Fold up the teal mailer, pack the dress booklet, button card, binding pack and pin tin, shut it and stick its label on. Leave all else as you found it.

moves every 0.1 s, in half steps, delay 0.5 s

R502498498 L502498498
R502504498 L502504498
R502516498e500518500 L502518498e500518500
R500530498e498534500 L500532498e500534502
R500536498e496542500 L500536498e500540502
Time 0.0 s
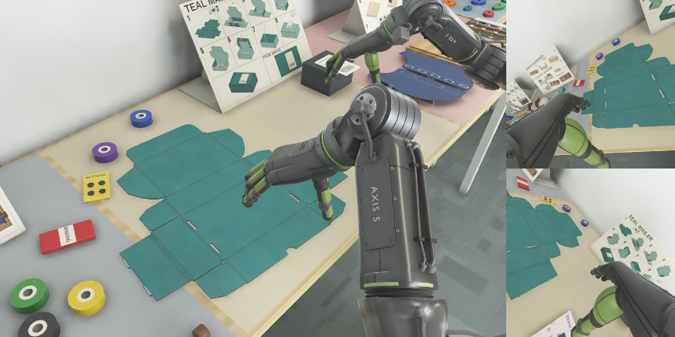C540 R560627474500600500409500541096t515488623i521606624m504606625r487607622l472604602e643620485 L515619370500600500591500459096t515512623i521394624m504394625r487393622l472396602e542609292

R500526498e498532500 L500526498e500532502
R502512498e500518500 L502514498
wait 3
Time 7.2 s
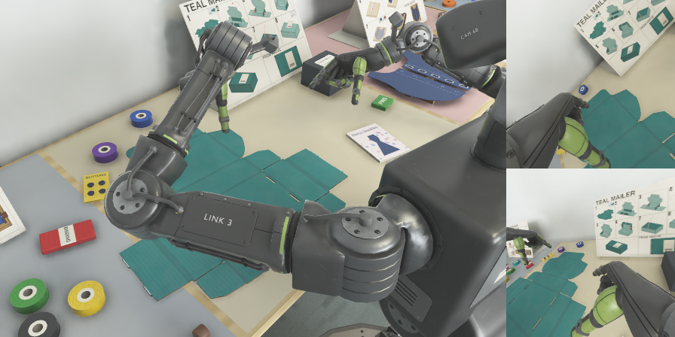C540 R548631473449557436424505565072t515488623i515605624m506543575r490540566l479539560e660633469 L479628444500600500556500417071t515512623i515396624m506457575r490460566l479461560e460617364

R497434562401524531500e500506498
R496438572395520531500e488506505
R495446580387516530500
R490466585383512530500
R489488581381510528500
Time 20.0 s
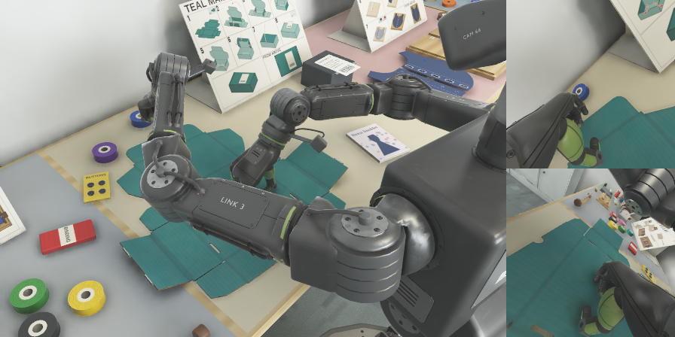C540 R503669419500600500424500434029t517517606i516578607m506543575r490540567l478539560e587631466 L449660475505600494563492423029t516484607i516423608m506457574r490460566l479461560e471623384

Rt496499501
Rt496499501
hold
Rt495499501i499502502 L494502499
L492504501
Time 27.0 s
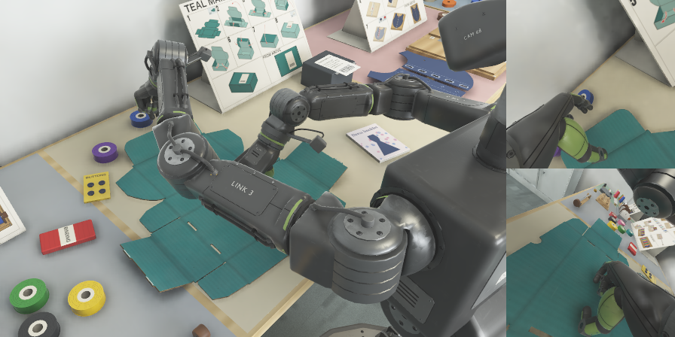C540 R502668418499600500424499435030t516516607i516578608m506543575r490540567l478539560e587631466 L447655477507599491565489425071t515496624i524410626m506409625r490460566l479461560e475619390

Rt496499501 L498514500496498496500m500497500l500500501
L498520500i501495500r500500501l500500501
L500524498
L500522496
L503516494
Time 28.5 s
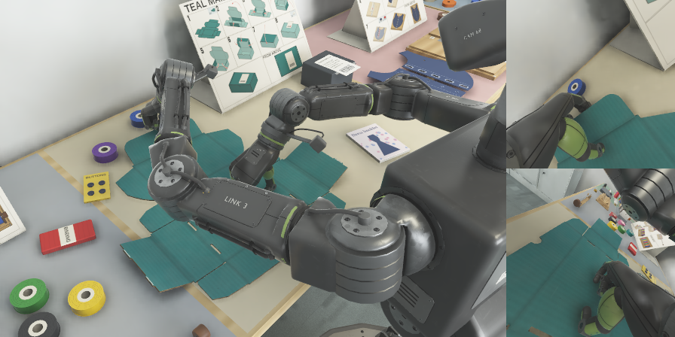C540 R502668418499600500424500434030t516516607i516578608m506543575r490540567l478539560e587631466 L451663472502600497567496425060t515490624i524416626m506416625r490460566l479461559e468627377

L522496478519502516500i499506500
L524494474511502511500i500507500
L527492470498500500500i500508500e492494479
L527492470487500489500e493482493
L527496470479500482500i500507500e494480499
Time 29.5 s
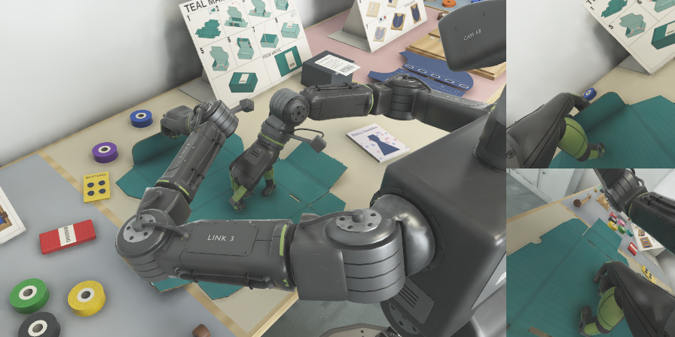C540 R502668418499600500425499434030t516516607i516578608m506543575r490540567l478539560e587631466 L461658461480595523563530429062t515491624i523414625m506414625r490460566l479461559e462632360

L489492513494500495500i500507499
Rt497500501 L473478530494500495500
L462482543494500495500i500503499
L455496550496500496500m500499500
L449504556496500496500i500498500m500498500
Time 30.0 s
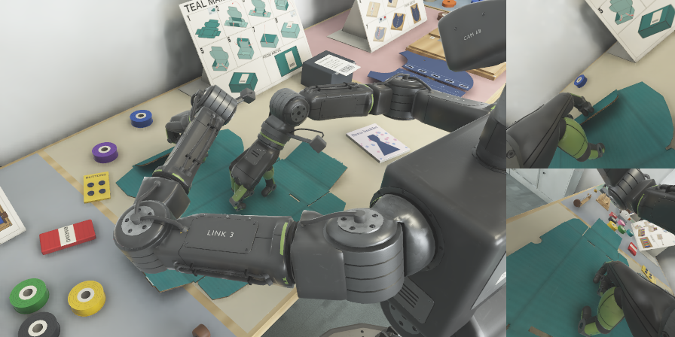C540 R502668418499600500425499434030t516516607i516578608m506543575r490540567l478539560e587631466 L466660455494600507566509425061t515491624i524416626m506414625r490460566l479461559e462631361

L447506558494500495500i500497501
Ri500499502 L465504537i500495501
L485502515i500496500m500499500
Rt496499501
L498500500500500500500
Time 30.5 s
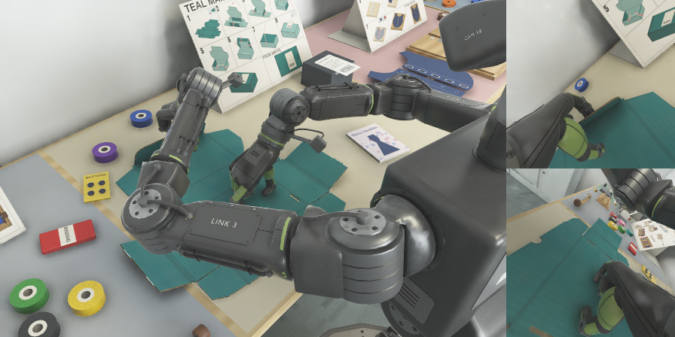C540 R502668418499600500425500434030t516516607i516579607m506543575r490540567l478539560e587631466 L458657464498600502566503425056t515491624i524422625m506418625r490460566l479461559e465627372

hold
Ri499499501 Lt500495500i500505500m500505500
hold
L500500500t500495500i500505500m500505500
Lt500496500i500505500m500505500
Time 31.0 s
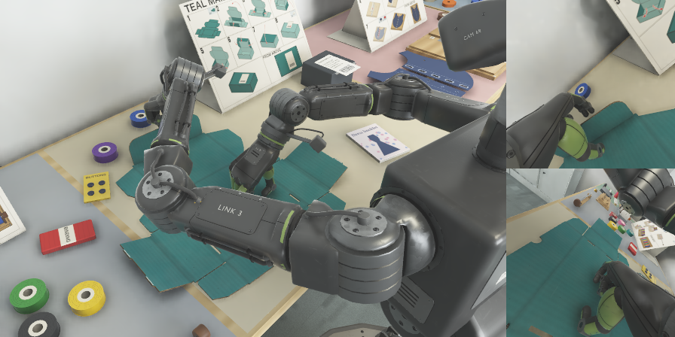C540 R502668418499600500425500434030t517516607i516578607m506543575r490540567l478539560e587631466 L452657470500600500566500425060t515491624i524416625m506416625r490460566l479461559e467626377

Lt500496500i500505500m500505500
Lt500496500i500505500m500505500
Lt500496500i500505500m500505500
Lt500496500i500505500m500505500
Lt500496500i500505500m500505500
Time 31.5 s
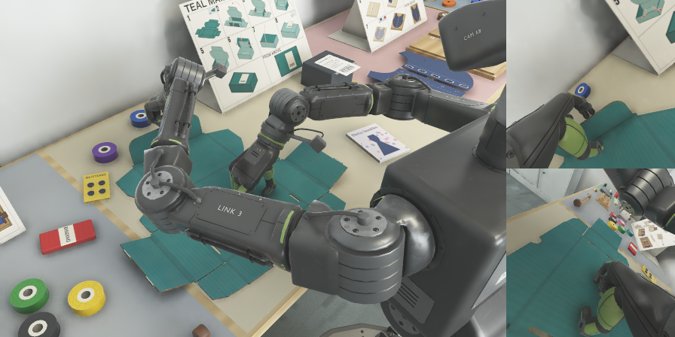C540 R502668418499600500425500434030t517516607i516578607m506543575r490540567l478539560e587631466 L453657470500600500566500425050t515486625i524421625m506421625r490460566l479461559e467626377

Lt500496500i500505500m500505500
Lt500495500i500505500m500505500
Lt500495500i500505500m500505500
Rt496499502 Lt500495500i500505500m500505500
Lt500495500i500505500m500505500
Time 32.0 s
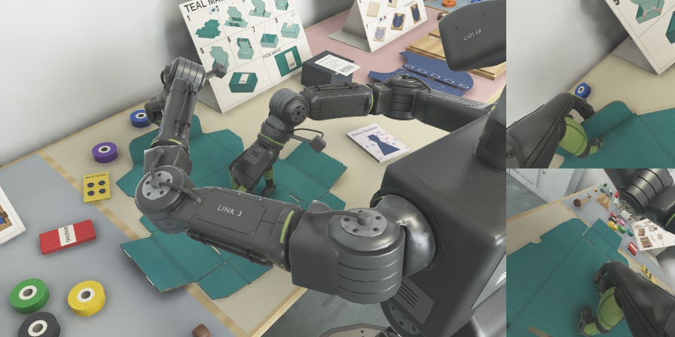C540 R502668418499600500425500434030t517516607i516578607m506543575r490540567l478539560e587631466 L453657470500600500566500425035t515479625i524430625m506430625r490460566l479461559e467626377

Lt499495500i500505500m500505500
Lt499495500i500505500m500505500
Ri499498502 Lt500495500i500505500m500506500
Lt500495500i500505500m500506500
Lt500494500i500505500m500506500
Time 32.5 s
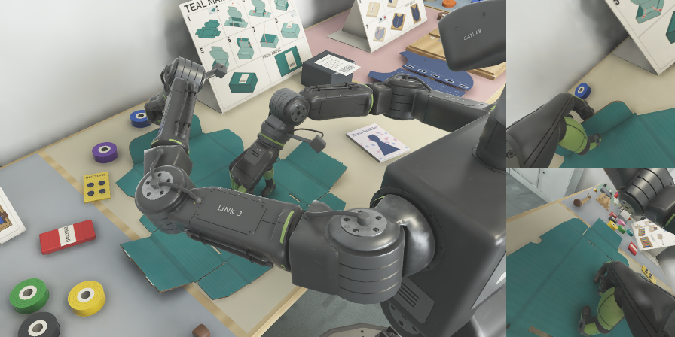C540 R502668418499600500424500434030t516516607i516578607m506543575r490540567l478539560e587631466 L453657470500600500566500425020t516473625i524437625m506437626r490460566l479461559e467626377

Lt500494500i500506500m500500499
L500498500t500494500i499505500
L502482496t500494500i499501500
Ri500499501 L505464492502500500500t500495498i499505498m500503499e491478489
L509448487504500502500t502485494i498510496m499509497r500500498l500500498e489476487
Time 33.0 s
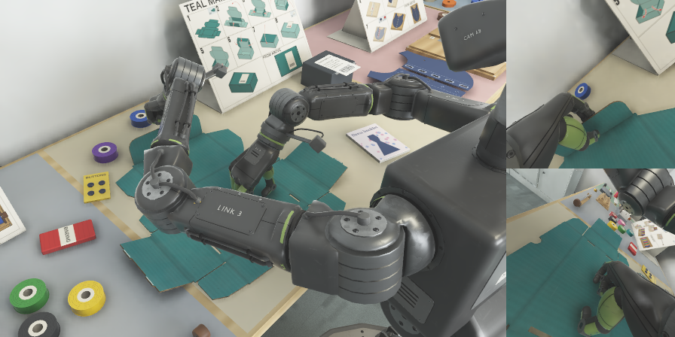C540 R502668418499600500424500434030t516516607i516578608m506543575r490540567l478539560e587631466 L453657470500600500566500425007t515466625i524444626m506444626r490460566l479461559e467626377

L514436483504500504500t503476488i496516493m499513494r500500497l501500497e491480487
L520428478505500507500t503473487i495516493m499512494e489478483
L525422472509500509500i495516493m499512494r500500497l501499497e486472477
L531420463511500509500r500500497
Ri499499501 L538420453511500511500l500500498
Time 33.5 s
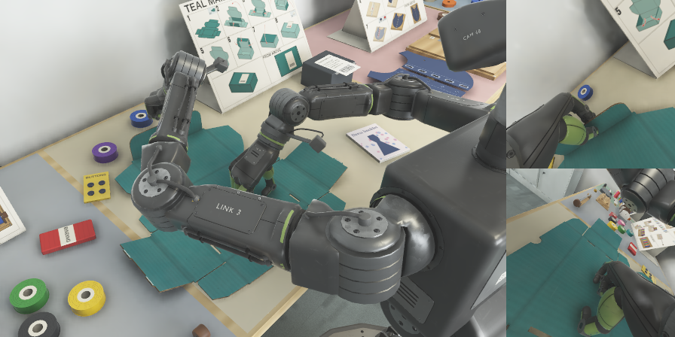C540 R502668418499600500424500434030t517516607i516578608m506543575r490540567l478539560e587631466 L454650468499600502566502425000t515460624i525446626m506446625r490460565l478461559e466622375

L543424446513500511500i500517493r500500497l500500498
L545430442513500511500
L550438438513500513500r500499497l500499498
L554444435513500513500e491476471
L558456431511500511500e492478475
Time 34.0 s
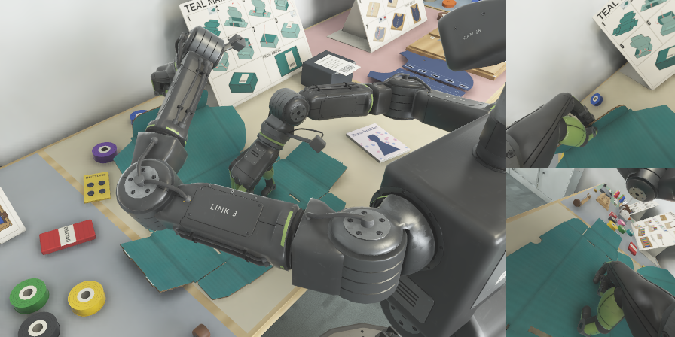C540 R502668418499600500424500434030t517516607i516578608m506543575r490540567l478539560e587631466 L462628460490599511565515426000t513460624i519447626m504447624r490460561l479460555e462616369

Rt497499502 L559464429509498509500t504473487r499499498l500499498e496474482
L552474436507498507500e496466480
L543484448506500505500e498456476
L523492470m502510495r500498499e498470482
L503500490
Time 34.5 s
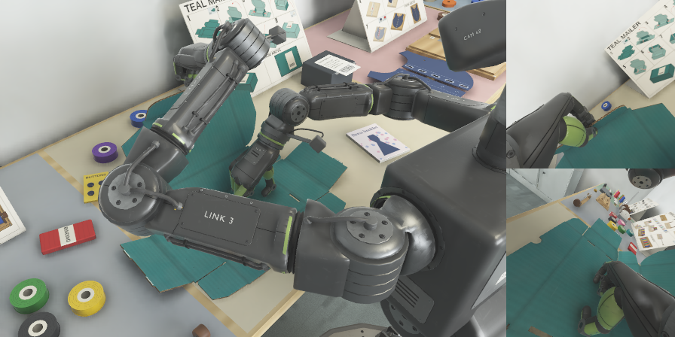C540 R502668418499600500424500434030t516516607i516578608m506543575r490540567l478539560e587631466 L477611443477594526562535429000t513460624i519448626m504447624r490459558l479459552e459611361

hold
hold
L485506515496500498500t501479491i501513495m498508496e500492496
L476510526494500497500t500493498i501505499m499503499e499488492
L467516535492500495500t500501500i499499500m500499500e500496498
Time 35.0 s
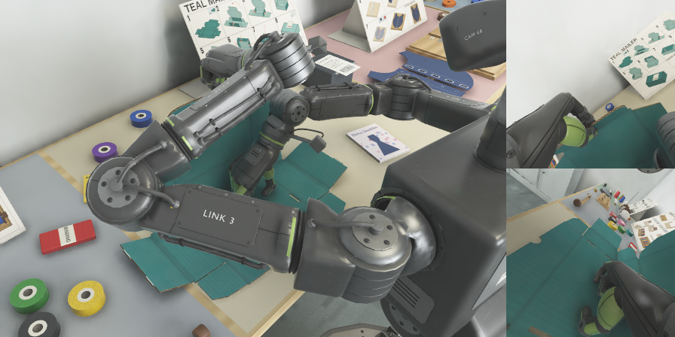C540 R502668418499600500424500434030t516516607i516578607m506543575r490540567l478539560e587631466 L487607432473591532560542432000t514460624i519448626m506448624r490457556l478458551e459603356

L460518543493500493500t500503500i498497500m501497500e501506506
L456518548491500491500t500504500i498494500m501495500e501506510
L455516550487500489500t500515499i499480498m500483500r500502504l500501504e502506518
L456510548485500485500t501528498i501467497m501478501l500501503
R501532508 L454504546481500482500t501521500i503476498m500481501r500502507l501502506
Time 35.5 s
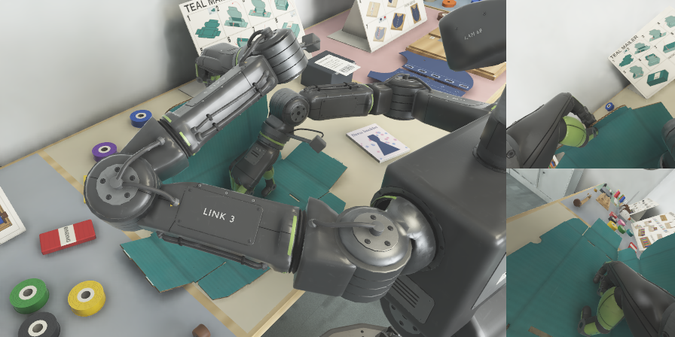C540 R502668418499600500424500434030t516516607i516578607m506543575r490540567l478539560e587631466 L483608436474592529561539431000t514462625i520447626m506447625r490457555l478458551e459602355

R503522506 L445500529480500480500t500511500i503487500m500488501l500501503
R507506509 L435504510480500480500i503498501m499495500r500500502
R521488516 L419518487479500482500t500499500r500500502l500500502
R538470523500498500500 L410532468481500484500i502501500r500500502
R563456532t501503499i500497498m500500499r500500499l501500499e555480533 L407538460483500484500
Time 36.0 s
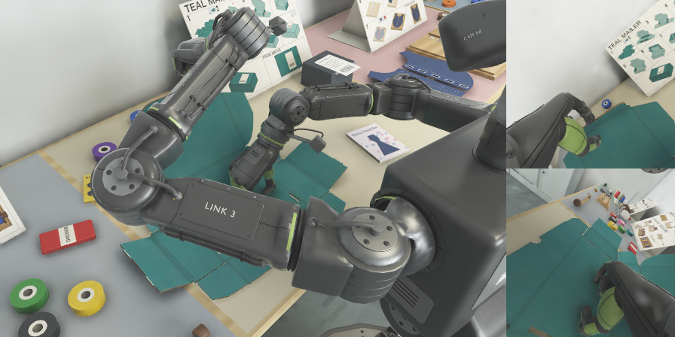C540 R502668418499600500424500434030t517516607i516578607m506543575r490540567l478539560e587631466 L472611447485597517565522427048t515486624i520422624m507425625r490459560l478460554e460602361

R583458541t502508498i501494497m500500497r500500497l501500497e577480539 L407540458483500484500r500500502l501500502
R596466547t502503498i500499499m500500499r500500499l500500499e591488536 L417536463485500487500
R600474547t501498499i499503501m500500501r500500501l500500501e596494529 L432530470487500491500r500501501
R600482549i499505501e604496523 L463516483492500495500
R598492553r500500501 L491504493
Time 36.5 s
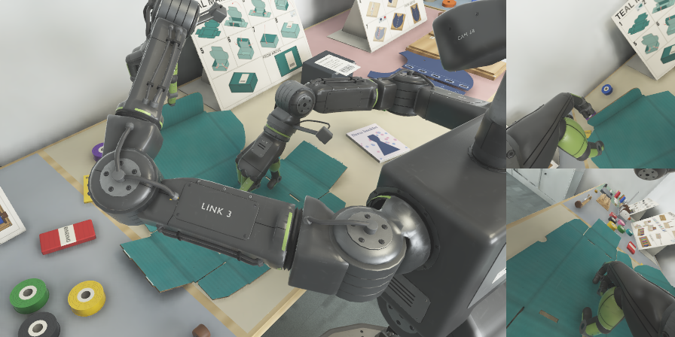C540 R507665422500600500425500434030t514515609i516577609m506543575r490540567l478539560e591630468 L452616444501600499566499425053t515487624i523420626m506420625r490459564l478461558e459603359

R584508548
R565526540
R540540526
R519546512
R508538503
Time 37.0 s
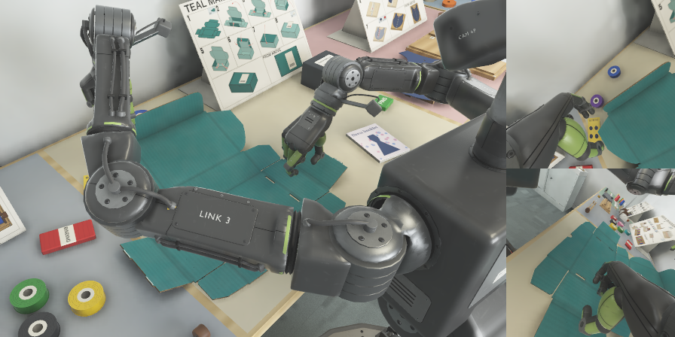C540 R533658435499600501425500434028t516517607i516577608m506543574r490540566l479539560e616626477 L435624436511599488565484426052t515487624i524420626m506420625r490460566l479461559e458605356

R502528500
R502524498
R502524498
R502526498
Rt501499500
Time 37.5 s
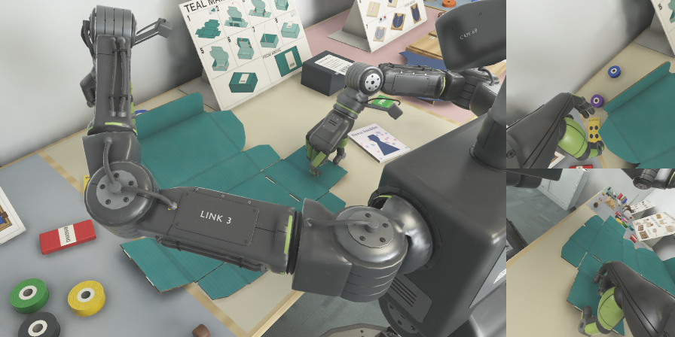C540 R545667443500600500425500434029t516516607i516578607m506544574r490540566l479539560e634631476 L435624436511599488565484426052t515487624i524420626m506420625r490460566l479461559e458606356

hold
Ri500499502
Rt501498501
hold
L502498502
hold
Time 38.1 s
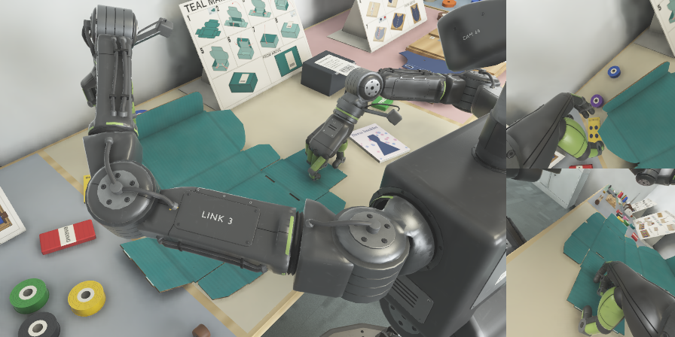C540 R545669443499600501425500434029t516517606i516578607m506544574r490540566l479539560e634632476 L436624436511599488565484426052t515487624i524420626m506420625r490460566l479461559e458606356

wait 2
L489526509496500498500
Ri499501502 L478554518493500493500
L474568524491500491500
L476568522491500493500
L489580511489500491500e506522521
L506588501489500489500e501528508
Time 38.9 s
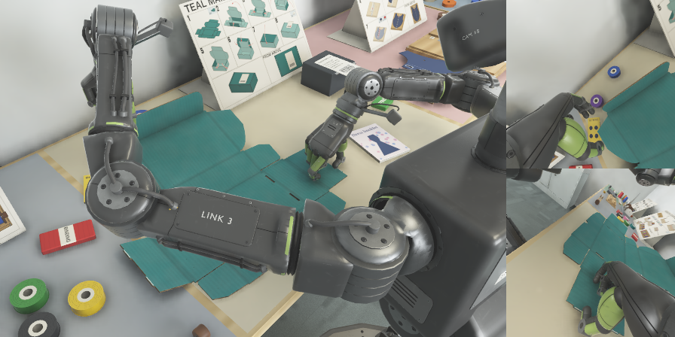C540 R545669443499600501425500434029t516516607i516577607m506544574r490540566l479539560e633632476 L435626436511599487565483426052t515487624i524420626m506420625r490460566l479461559e458606357

L527566484487500489500
L541534471487500491500
Ri499502502 L539506471493500493500
L532490477
L526470482
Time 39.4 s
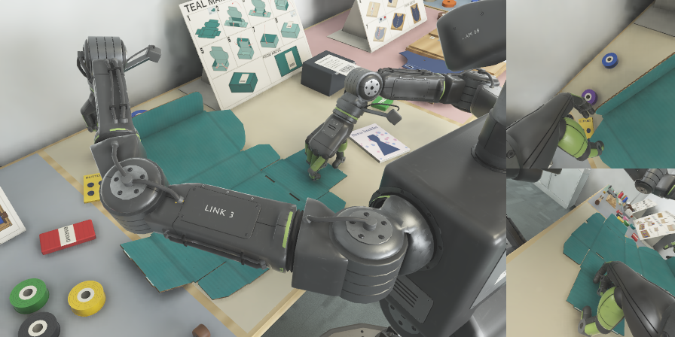C540 R545669443499600501425500434030t516516607i516577607m506544574r490540566l479539560e633632476 L431647440520595478563470428052t515487624i524420626m506420625r490460566l479461559e460612363

Ri499502503 L524454482500500500500
L528440478
Ri499503503 L531432471502502502500
L535434463504502504500i500502500
L536440457505500507500i500502500e494478457
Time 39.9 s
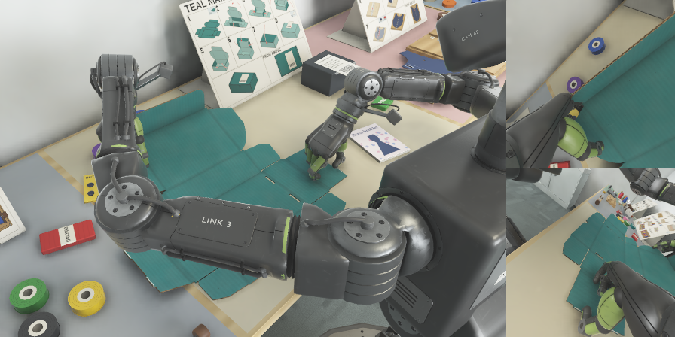C540 R545669443499600501425500434030t516516607i516577607m506544574r490540566l479539560e633632476 L440648433525593472562463431054t515487624i524418625m506420625r490460566l479461559e458614357

L542446454507500507500e494480449
L547454448507500507500
L549462444507504507500
Ri499504502 L551468442507508507500
L551476440506514505500
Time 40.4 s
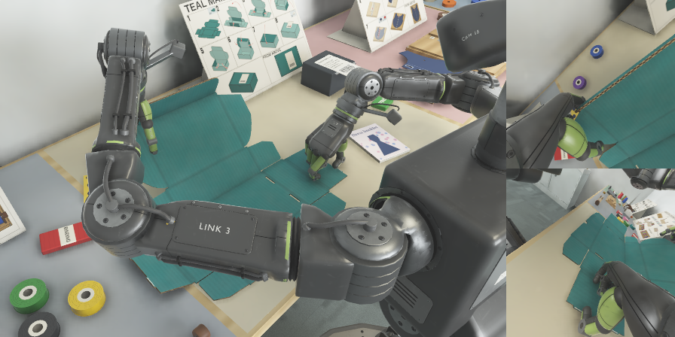C540 R545669443499600501425500434030t516516607i516577607m506544574r490540566l479539560e633632476 L449631424522595476563467429052t515487624i524420625m506420625r490460566l479461559e457609349

L552484438504520502500
Ri499504503 L550492436502526500500
Rt502499500 L550498434500534500500i500502499
L548506434500540498500
L546514436500544498500
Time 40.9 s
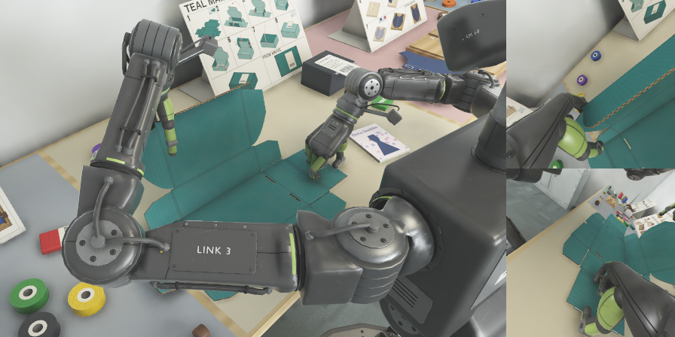C540 R545669443499600501425500434029t516516607i516577607m506544574r490540566l479539560e634632476 L462622408514597482560478423053t515487624i524420626m506419625r490460566l479461559e456607333

Ri499504503 L544524438498548498500
L542532439498548498500
L539542443498546498500
Ri499505503 L537548447500544498500
L532556453500544498500i500502501
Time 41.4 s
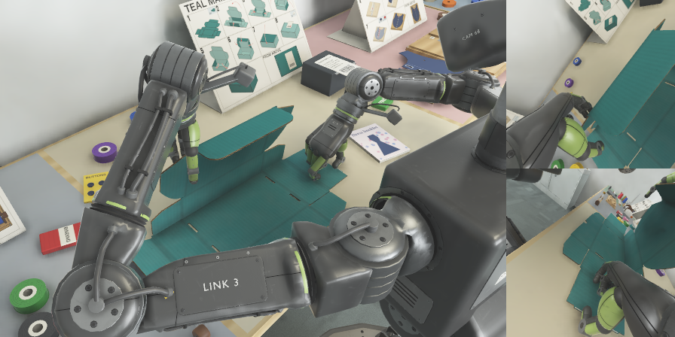C540 R545669443499600501425500434029t516516607i516577607m506544574r490540566l479539560e634632476 L475623390506598481532480408053t515487624i524419625m506419625r490460566l479461559e460609314

L528560460498542498500
L521556470498540498500e534500457
L514542481500534498500
Rt503498500i498505503 L498502504500506500500
L482462526498474500500i500503500
